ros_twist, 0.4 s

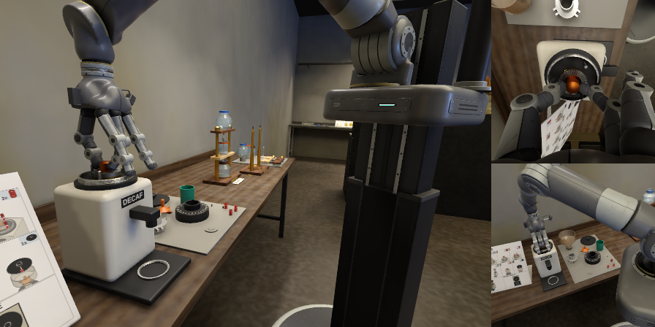R 671 -250 266, 0 0 -100, -61 79 0, 20, tips 0 -23 175, 30 101 175, 0 20 178, -30 96 176. Base. Camera 712 381 388, -54 -81 -21, -84 55 3

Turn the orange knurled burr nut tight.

twist: {linear: {x: 0.000, y: 0.000, z: 0.000}, angular: {x: 0.00, y: 0.00, z: 0.00}}
gripper: {position: 0.029}
thumb: {thumb_x: 0.000, thumb_y: -0.027, thumb_z: 0.006}
index: {index_x: 0.000, index_y: 0.005, index_z: -0.003}
middle: {middle_x: 0.000, middle_y: 0.041, middle_z: 0.010}
ring: {ring_x: 0.000, ring_y: 0.010, ring_z: -0.005}
cmd_vel: {linear: {x: 0.000, y: 0.000}, angular: {z: 0.000}}
